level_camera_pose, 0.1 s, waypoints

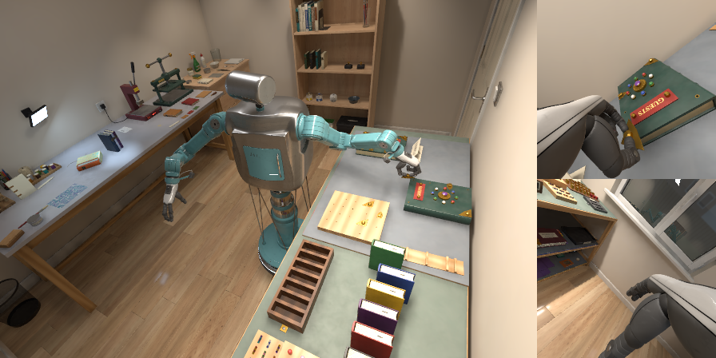R -577 886 921, 0 100 0, -37 0 -93, 96, tips 15 -12 123, 21 106 124, 4 106 125. L 524 926 1018, 3 100 -2, -96 4 26, 4, tips 18 -33 106, 18 -59 108, 7 -44 67. Base. Camera 1014, -10 63 77, 99 15 0
R356721480500600500463500407096t500500500i500500500m500500500 L631731505503600498404504526004t500500500i500500500m500500500 B500500500

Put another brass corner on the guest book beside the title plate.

L639735510504600502404504471001t500498499i500503499
